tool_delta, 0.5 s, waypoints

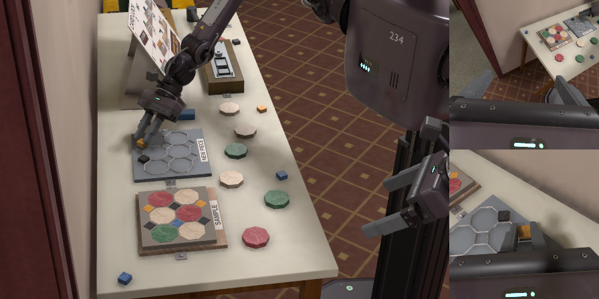R -214 1025 1532, -46 62 -63, -81 0 59, 21. L 242 671 817, -66 68 32, 43 -1 90, 110. Base. Camera 1920, 0 57 82, 100 0 0

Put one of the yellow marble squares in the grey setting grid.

R491501506499500501479 L500500500 B500500500
